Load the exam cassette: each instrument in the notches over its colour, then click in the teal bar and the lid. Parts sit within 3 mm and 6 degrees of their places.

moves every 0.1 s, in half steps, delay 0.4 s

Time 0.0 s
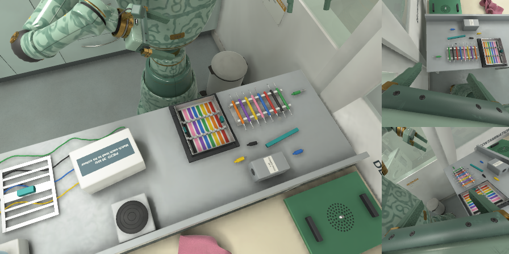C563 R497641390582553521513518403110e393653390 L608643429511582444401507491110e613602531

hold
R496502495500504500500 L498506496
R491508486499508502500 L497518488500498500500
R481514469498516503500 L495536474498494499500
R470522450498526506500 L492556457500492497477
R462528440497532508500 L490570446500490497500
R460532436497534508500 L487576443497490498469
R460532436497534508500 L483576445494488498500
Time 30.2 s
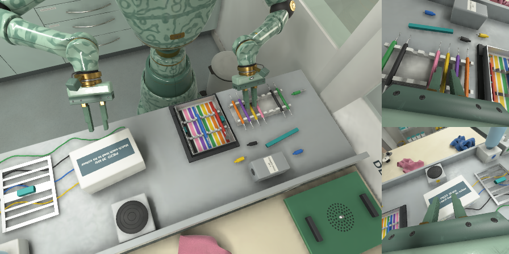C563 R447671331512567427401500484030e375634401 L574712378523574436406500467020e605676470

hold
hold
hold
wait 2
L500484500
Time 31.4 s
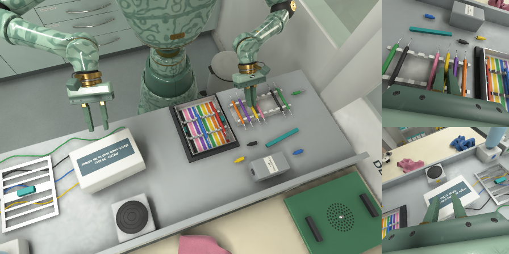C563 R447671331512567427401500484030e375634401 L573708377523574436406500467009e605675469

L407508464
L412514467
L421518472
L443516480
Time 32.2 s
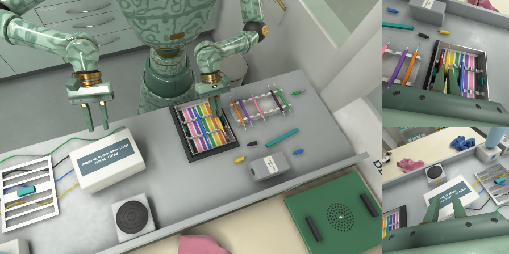C563 R447671331512567427401500484030e375634401 L538707363523574437406501466009e577684447

L500498503
hold
hold
hold
L500516500
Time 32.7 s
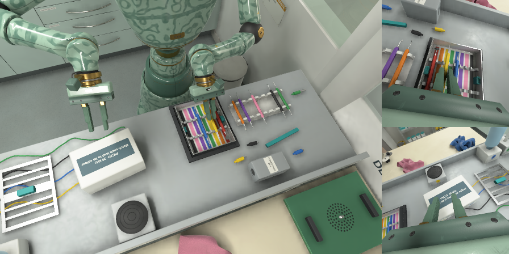C563 R447671331512567427401500484030e375634401 L535708362523574436406501467009e573684445

L499530502
L500530503
L500524503500500503500
L499514502
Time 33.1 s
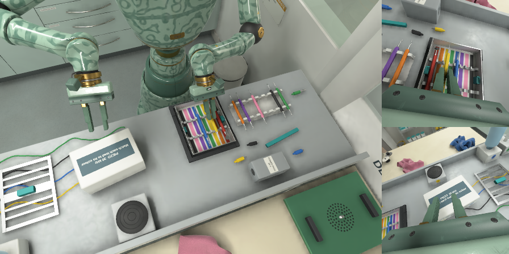C563 R447671331512567427401500484030e375634401 L535708362523574436406500467009e573684445

L500504500500500500510
L500500500500500500504
hold
hold
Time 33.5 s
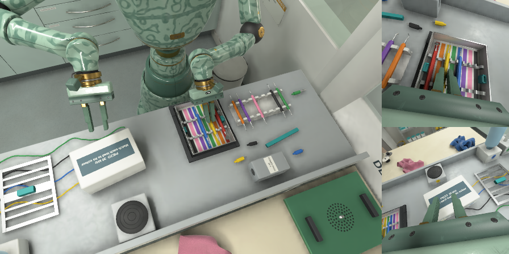C563 R447671331512567427401500484030e375634401 L535714362522574437406500467009e574684446

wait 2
L502484501
L502468501
L505458504
L516456509
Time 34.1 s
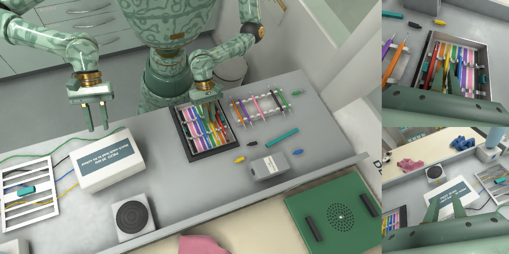C563 R447671331512567427401500484030e375634401 L535715362522574437406499467013e574684446

L545464521
L572478531498500499507
L587488537
L592492541
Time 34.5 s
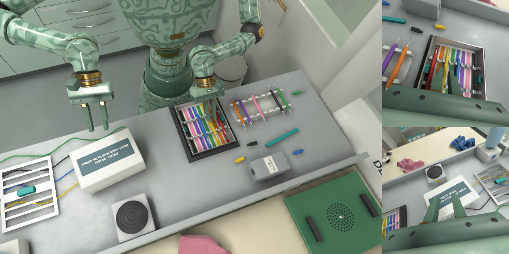C563 R447671331512567427401500484030e375634401 L535710362522574437406499467013e574684446

L592496541
L592498541
L593500542
L593502542
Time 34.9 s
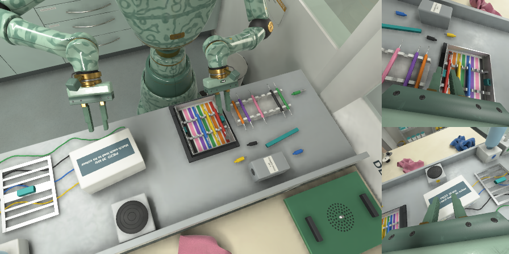C563 R447671331512567427401500484030e375634401 L546704367522574436406499467020e585683453

L595502540
L592506541
L590508539
L586512539
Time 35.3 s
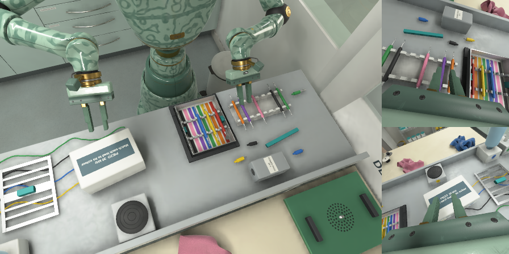C563 R447671331512567427401500484030e374634401 L569703377522574436406499467020e602677466

L567516530
L543522519
L518526509
L506526502
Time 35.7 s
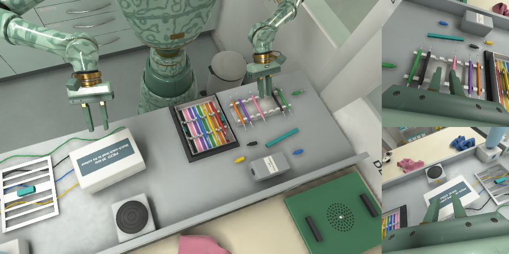C563 R447671331512567427401500484030e374634401 L589704386522573436406499467020e616665482

L500522500
L499516502
L499510502
hold
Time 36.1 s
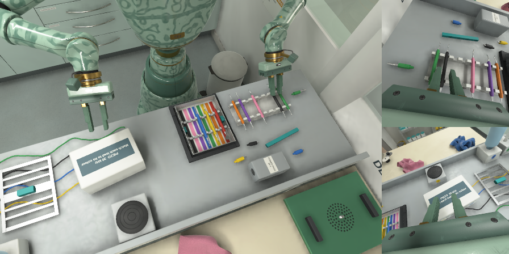C563 R447671331512567427401500484030e375634401 L599708390522573436406500467020e620658489

hold
hold
hold
L500498500500500500481
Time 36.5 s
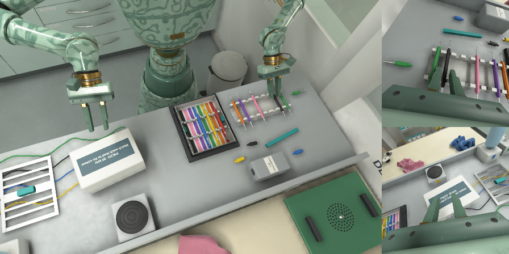C563 R447671331512567427401500484030e375634401 L599712390522573436406500467020e619660489

hold
hold
hold
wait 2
L499482502
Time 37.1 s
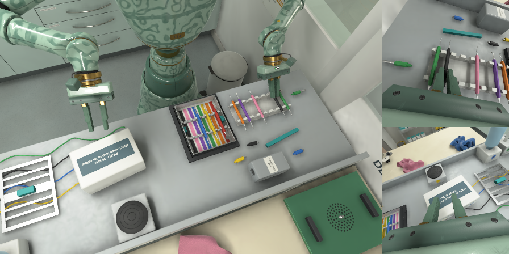C563 R447671331512567427401500484030e375634401 L599712390522573436406500467009e619660489

L493464500
L468452489
L439448475499500502500e481534459
L418456466
L406470463499500502500
L400482461499500502500
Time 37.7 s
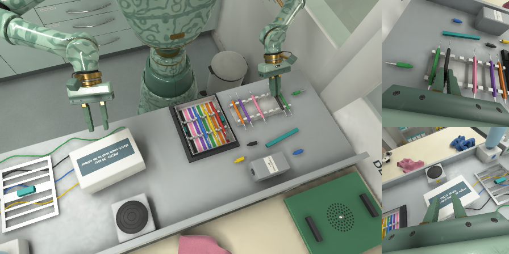C563 R447671331512567427401500484030e375634401 L599710390522573436406500467009e620659489

L400488461498500503500
L400492461
L400496461498500503500
L400500461
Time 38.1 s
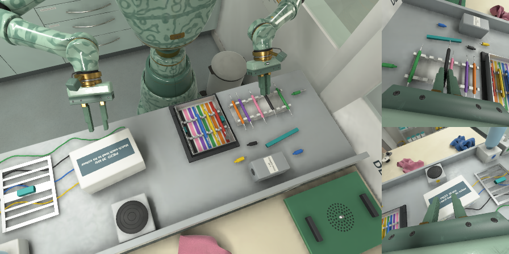C563 R447671331512567427401500484030e375634401 L583700384521573436406498467009e613668477

L400502461498500503500
L400504461499500504500
L401506462
L401510462498500503500
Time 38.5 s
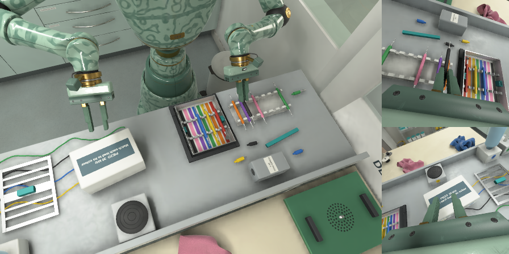C563 R447671331512567427401500484030e375634401 L561698375520573435406496466009e598679460

L401514462
L406518465498502503500
L415522470499502504500
L438518476
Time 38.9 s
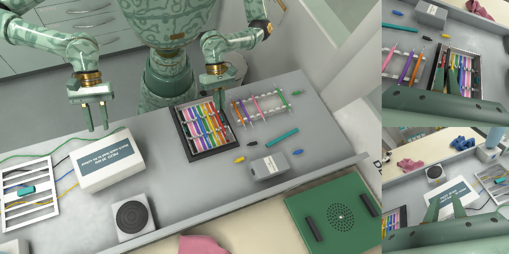C563 R447671331512567427401500484030e375634401 L542699367519573435406494466009e579683447

L462512487
L485506494
hold
L502500501
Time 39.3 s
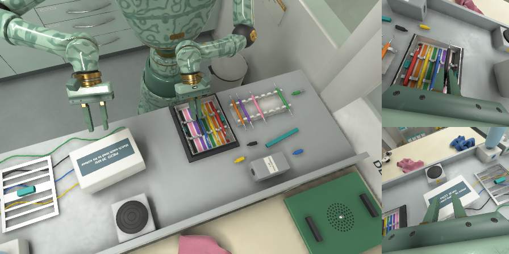C563 R447671331512567427401500484030e375634401 L519704358518573434406492466009e563682438

hold
hold
hold
hold
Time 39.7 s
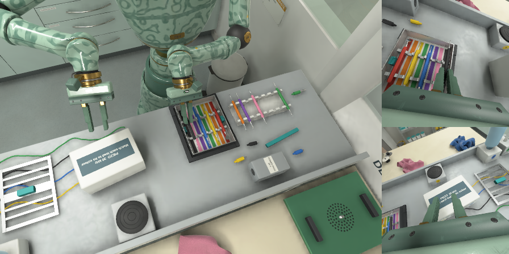C563 R447671331512567427401500484030e375634401 L514705356517573434406491467009e559681436

L499510504
L496524509
L494534511
L496538509
L496532505
L499520502
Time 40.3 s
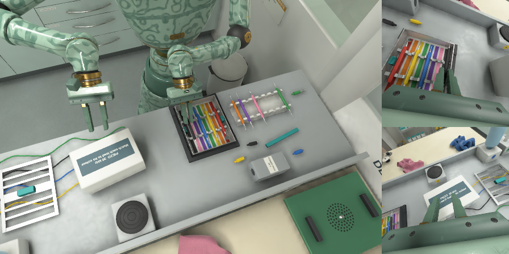C563 R447671331512567427401500484030e374634401 L514706356517573434406491467009e559681437

hold
L500502500502498501510
L500500500502498501504
L499500502500500500500
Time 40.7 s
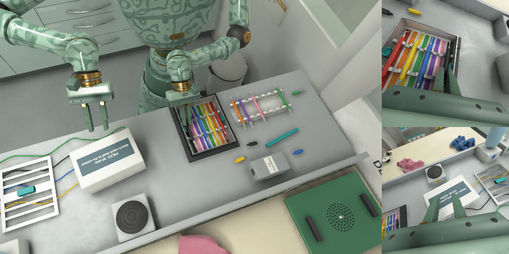C563 R447671331512567427401500484030e374634401 L513714358517573434406491467009e560683438

hold
L499498502
hold
hold
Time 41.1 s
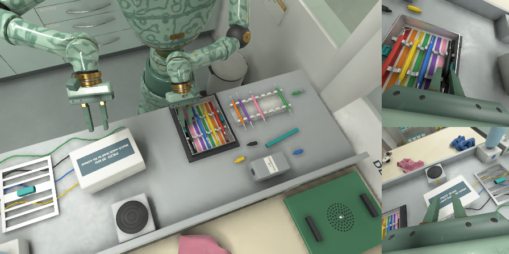C563 R447671331512567427401500484030e375634401 L513715358517573434406491466018e559683438

L500482500
L502464501
L506450502
L515446506
L544458515500500497500
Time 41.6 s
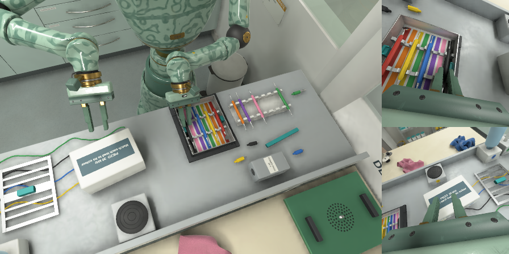C563 R447671331512567427401500484030e375634401 L513714358517573434406491466013e559683438

L573476522501500496507
L594488527502500494500
L602496531502500494500
L603502532504500495500
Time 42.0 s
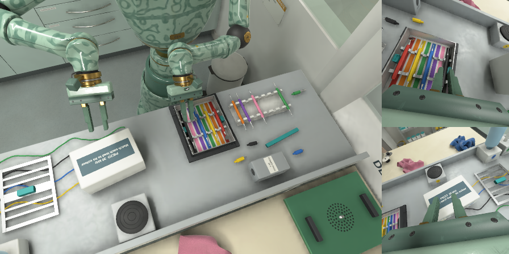C563 R447671331512567427401500484030e375634401 L515704359517573434406491467013e560682438

L602506531504498495500
L602510531502498494500
L597514530502500494500
L578520523
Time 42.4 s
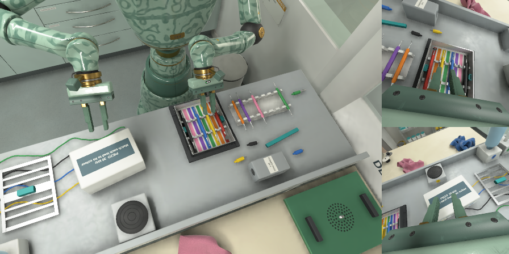C563 R447671331512567427401500484030e374634401 L532702364519573435406495467020e574684445

L552526517501500498500
L527528510
L509528504
L500524500
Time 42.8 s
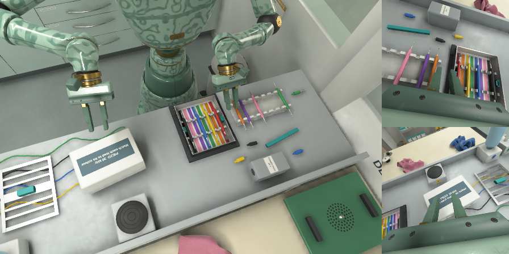C563 R447671331512567427401500484030e374634401 L554704370522574436406499467020e591681455

L500518500
L499510502
hold
hold
